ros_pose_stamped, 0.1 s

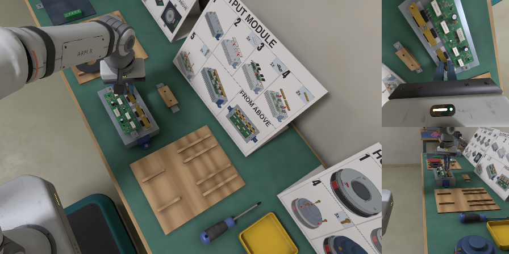R 499 270 917, 1 0 -100, -93 38 -1, 8. Camera 389 -139 1581, 29 29 -91, 85 -51 11
pose: {position: {x: 0.4993, y: 0.2704, z: 0.9169}, orientation: {x: -0.558, y: 0.830, z: -0.002, w: 0.006}}
gripper: {position: 0.0076}

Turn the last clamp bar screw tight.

pose: {position: {x: 0.4990, y: 0.2695, z: 0.9167}, orientation: {x: -0.329, y: 0.944, z: 0.001, w: 0.003}}
gripper: {position: 0.0000}
